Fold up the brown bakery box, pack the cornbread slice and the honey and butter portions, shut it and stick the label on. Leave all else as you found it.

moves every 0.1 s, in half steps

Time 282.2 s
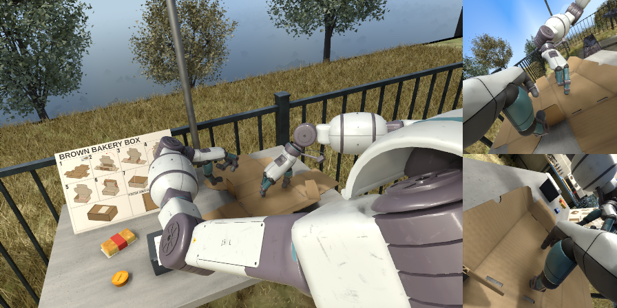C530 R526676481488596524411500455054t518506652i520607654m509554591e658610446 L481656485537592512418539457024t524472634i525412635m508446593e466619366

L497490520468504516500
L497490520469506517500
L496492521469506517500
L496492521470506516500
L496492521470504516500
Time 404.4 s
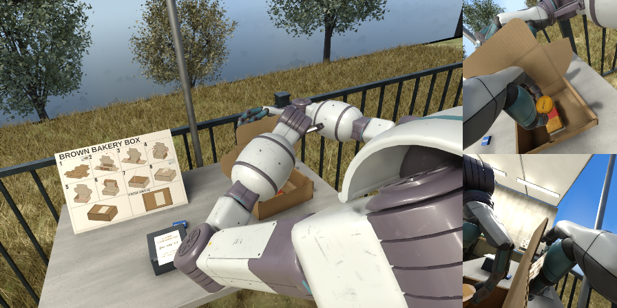C530 R512625500433557452443419484119t521486652i530629654m506630654e625613445 L532646475500600499542499409034t521472653i530411655m506424654e475629365

L558556535e548520525
L530580518e530530495
L509582506e514530480
L500576500e505526474
L497576497e504526473
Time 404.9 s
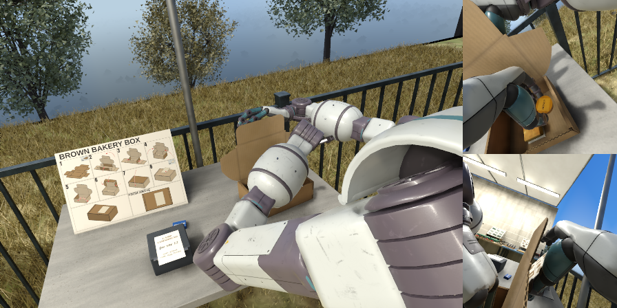C530 R512625500433557452443419484119t521486652i530629654m506630654e625613445 L540663480500600499542499409034t521472653i530411655m506424654e483635366

L500568497e505522477
L499554499e504518482
L500532500e501510490
L499516499
hold
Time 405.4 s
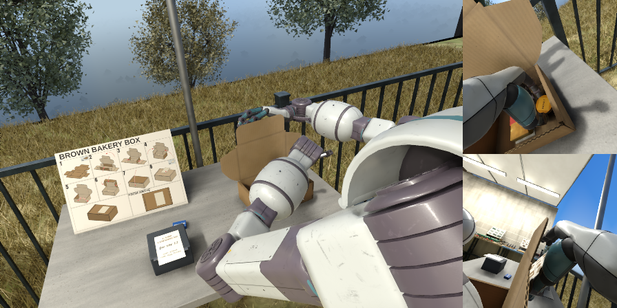C530 R512625500433557452443419484119t521486652i530629654m506630654e625613445 L540674480500600500542500409033t521472653i530412655m506425654e484639363

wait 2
Lt501497500i499502500
Lt501500500i500500501m500500501
Lt500501500i500499500m500499500
hold
Lt500501500i500498500m500498500
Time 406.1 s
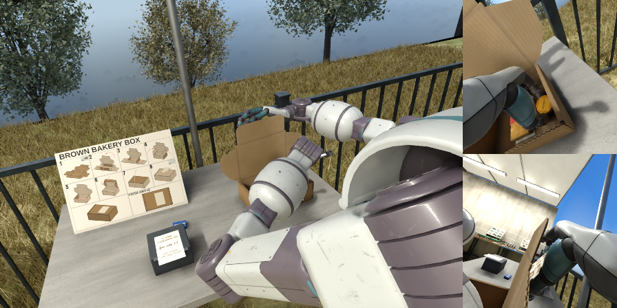C530 R512625500433557452443419484119t521486652i530629654m506630654e625613445 L540674480500600500542500409035t522473653i530411655m506425654e484639363

L500502500t500501500i500498500m500498500
Lt500505500i500493500m500494500
Lt500508500i500488500m500487500
Lt500509500i500484500m500483501
Lt500505500i499486500m500485501
Lt500501500i499490500m500491500
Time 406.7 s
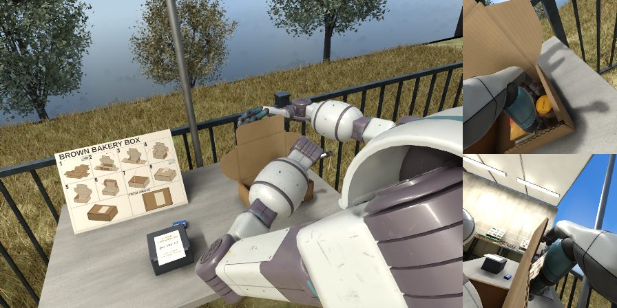C530 R512625500433557452443419484119t521486652i530629654m506630654e625613445 L540674480500600500542500409060t521482653i530397654m506407655e484639363

Lt500499500
Li500499500m500497500
Lt500499500i500501500
L500490500i500499500
L500472500i500504500
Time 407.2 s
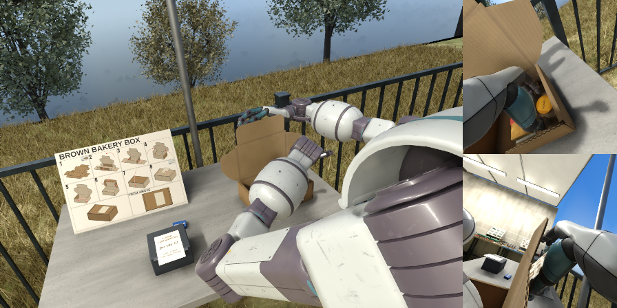C530 R512625500433557452443419484119t521486652i530629654m506630654e625613445 L540673480500600500542500409063t521481653i529393654m506403654e484639363

L500444500i500505500m500501500
L501418499
L503400497i500505500e490466530
L503394497i500505500e489460534
L488418483499508501500i501500500
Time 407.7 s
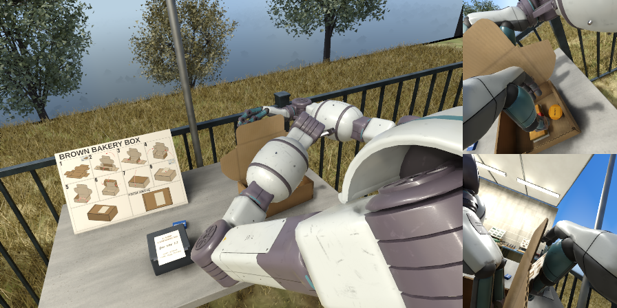C530 R512625500433557452443419484119t521486652i530629654m506630654e625613445 L540651479500600501542501409058t521481653i529401654m506404654e481632368

L466458455499522501500t500496500i500501500m500501500
L443490430499534499500t500499500i500502500m500499500
L431500422499540499500t500501500
L433500423499540499500t500502500m500499500e407480403
L437502424499540499500e411472402
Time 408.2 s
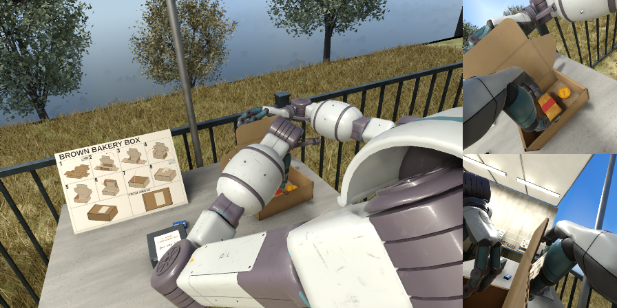C530 R512625500433557452443420484119t521486652i530629654m506630654e625613445 L526648462499600501513501401057t521481653i530403654m506403654e463629352

L437502424497540497500
L435502423497540497500
L435500423497540497500
L435500423499540499500
L434502424499540499500
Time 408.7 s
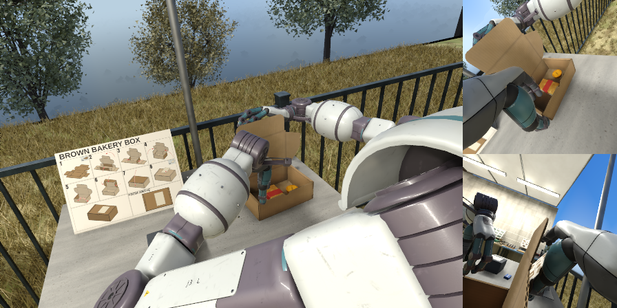C530 R512625500433557452443419484119t521486652i530629654m506630654e625613445 L511648443498600501478500403057t521481653i530403654m506403654e445620326

L434500427497540497500
L431504439497540497500
L423504458499540496500
L415510484499540496500
L405514508497540497500
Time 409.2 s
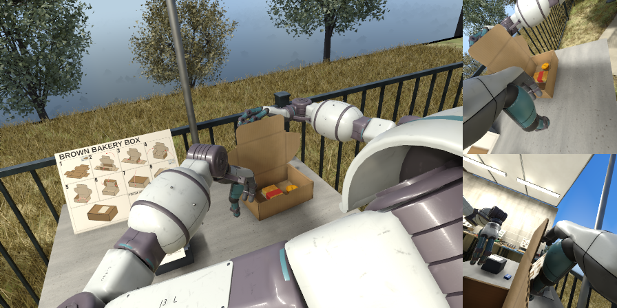C530 R512625500433557452443419484119t521486652i530629654m506630654e625613445 L494649432499600501448500414057t521481653i530403654m506403654e435607307

L401516524499540499500
L399514532499538499500
L400514534499538499500
L400512534500538500500
L401514535499540501500e508496561
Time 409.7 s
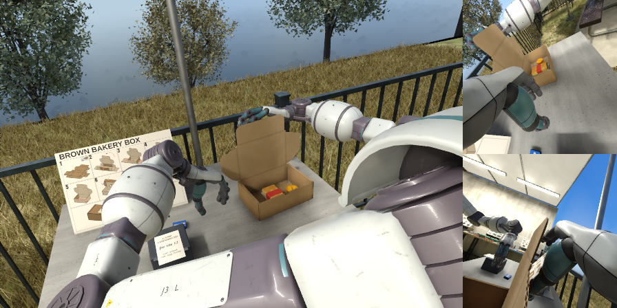C530 R512625500433557452443420484119t521486652i530629654m506630654e625613445 L467652440500600501420501440057t521481653i530403654m506403654e435606314

L400516534499540501500e511492569
L401516535499540501500
L401514535499538501500
L401514535500538503500
L400514534499538504500
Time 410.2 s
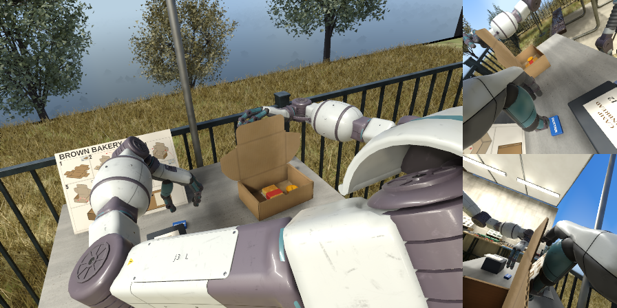C530 R512625500433557452443420484119t521486652i530629654m506630654e625613445 L444656447501600501405502468057t521481653i530403654m506403654e439604334

L421510526499532504500
L461506515
hold
hold
hold
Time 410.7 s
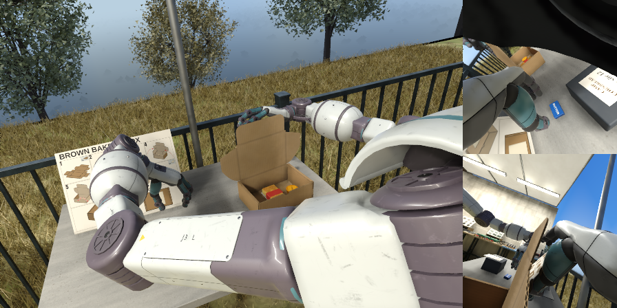C530 R512625500433557452443419484119t521486652i530629654m506630654e625613445 L434657450500600500402500481058t521481653i530403654m506403654e442601346

hold
L499502501
L499502501
hold
hold
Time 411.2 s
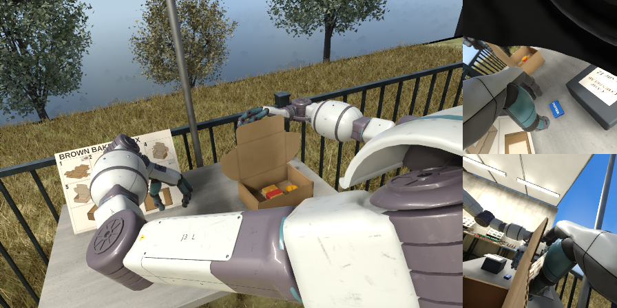C530 R512625500433557452443419484119t521486652i530629654m506630654e625613445 L434657451500600500402500481058t521481653i530403654m506403654e442601346

L504518490t500502500i500498500m500498500
L510534479500498500500t500505500i500495500m500495500
L511546472t500506500i500494500m500494500
L510542476
L507542484499498499500e498512484
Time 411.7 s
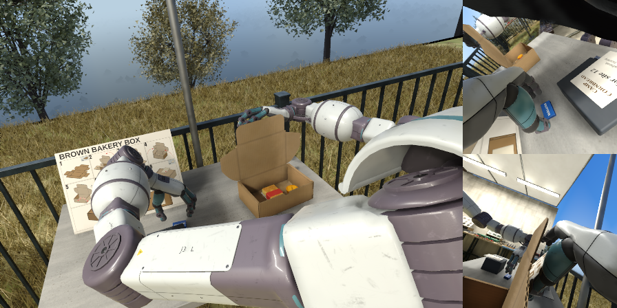C530 R512625500433557452443419484119t521486652i530629654m506630654e625613445 L436666445499600500402499480069t521486653i530397654m506397654e442605340

L503542494
L500542500
L501540501
L500526500
L499510499
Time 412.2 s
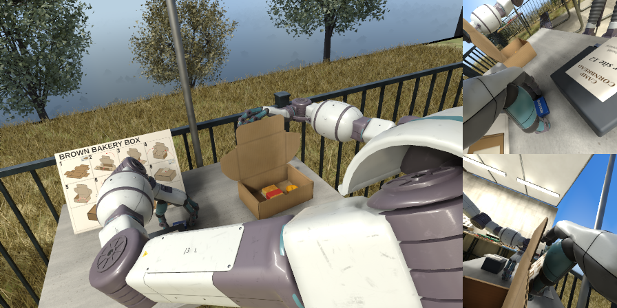C530 R512625500433557452443419484119t521486652i530629654m506630654e625613445 L436675445500600499402500479069t521487653i530397654m506397654e443608341

hold
hold
hold
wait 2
L500498500
hold
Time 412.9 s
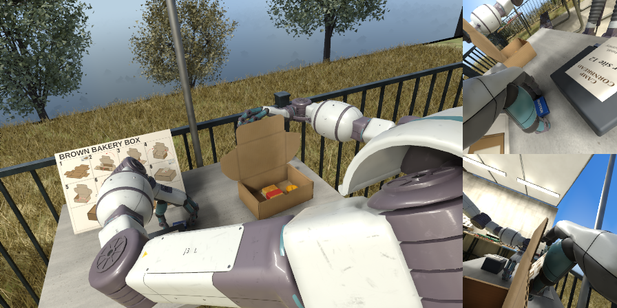C530 R512625500433557452443419484119t521486652i530629654m506630654e625613445 L436675445500600499402500479069t521487653i530397654m506397654e443608341

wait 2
Lt500497500i500502500m500502500
Lt500494500i500505500m500505500
Lt500494500
Li500505500m500505500
Lt500496500i500505500m500505500
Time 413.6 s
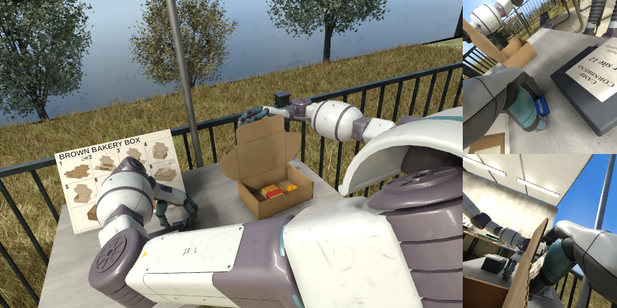C530 R512625500433557452443419484119t521486652i530629654m506630654e625613445 L436675445500600499402500479059t521481653i530402655m506402655e443608341

Li500505500m500505500
Lt500496500i500505500m500505500
Lt500496500i500505500m500505500
Lt500496500i500505500m500505500
Lt500496500i500505500m500505500
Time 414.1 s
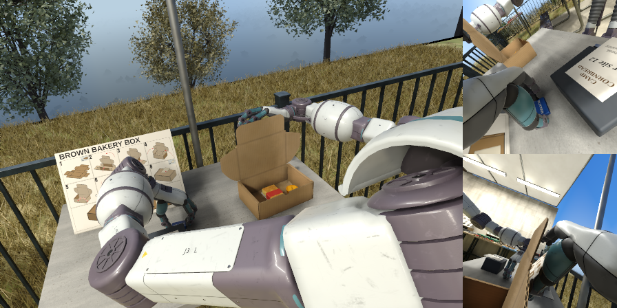C530 R512625500433557452443419484119t521486652i530629654m506630654e625613445 L436675445500600499402500479047t521476654i530409655m506410655e443608341

Lt500501500i500501500m500501500
Lt500496499i500501499
Lt500493498i500502499m500501499
L500500500t500493499
Li500504500m500503499
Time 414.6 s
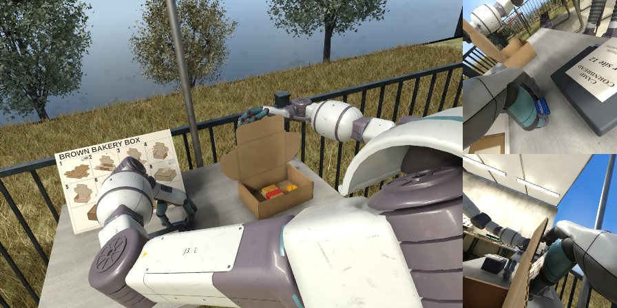C530 R512625500433557452443419484119t521486652i530629654m506630654e625613445 L436675445500600499402500479045t521475653i530410654m506410654e443608341

hold
hold
L500480500
L500458500
L499424501
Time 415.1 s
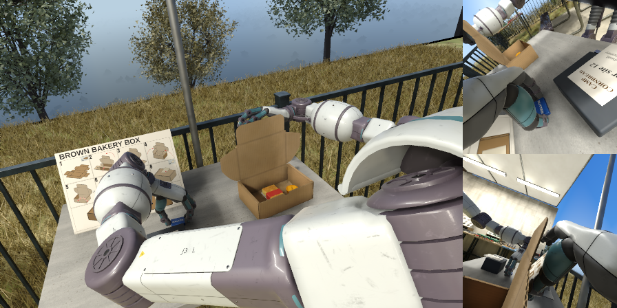C530 R512625500433557452443419484119t521486652i530629654m506630654e625613445 L436669445500600499402500479044t521475653i530411655m506411654e442607340

L504404499
L517394497500494500500e476466476
L534404491500486500500e474472461
L559438482500476500500e477490441
L582470476500466497500e481506425
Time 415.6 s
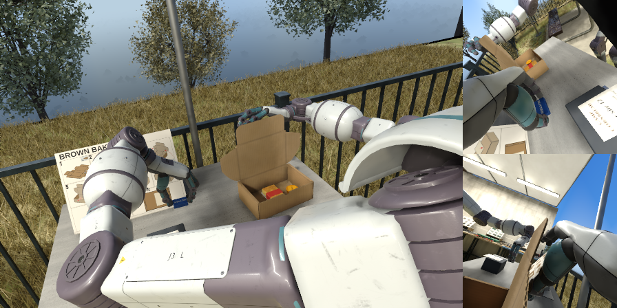C530 R512625500433557452443419484119t521486652i530629654m506630654e625613445 L445647443498600500405498468044t521476653i530411655m506411654e437600332

L596494471500462497500
L597496472500460497500
L599498473501460499500
L597498475501460499500
L597498472501460499500
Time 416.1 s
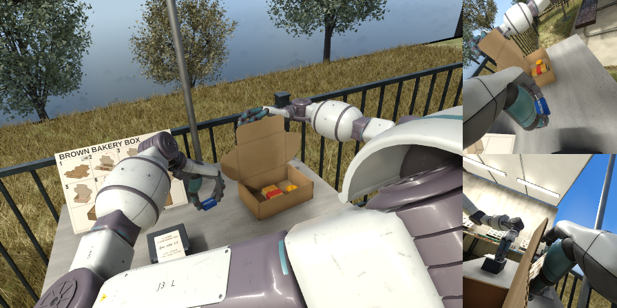C530 R512625500433557452443419484119t521486652i530629654m506630654e625613445 L469646437499600499422498437044t521476653i530411655m506411654e433602314

L597496472501460499500
L599498473501460499500
L594498475501462499500
L589498483501462499500
L579498493501460499500e506514503
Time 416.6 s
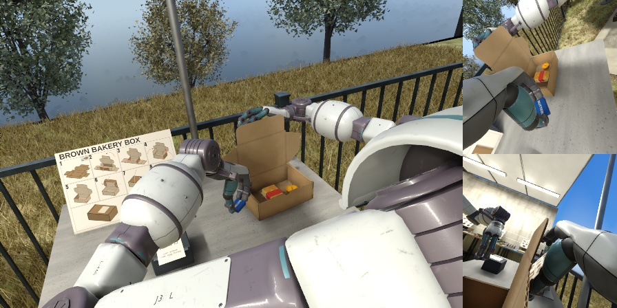C530 R512625500433557452443419484119t521486652i530629654m506630654e625613444 L493645431499600499448499414044t521476653i530411655m506411654e433604307

L564500512501460499500
L548498528501462499500
L533500541500462500500
L525500552501460501500
L520500556501460501500
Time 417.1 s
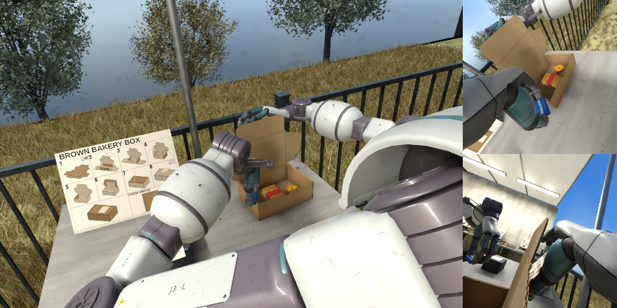C530 R512625500433557452443419484119t521486652i530629654m506630654e625613445 L503645440500600500481500402044t521476653i530411655m506411654e438611317

L519500558501460501500
L519500558501462501500
L519502558500462503500
L519502558500460503500
L518502559500460503500e543522576
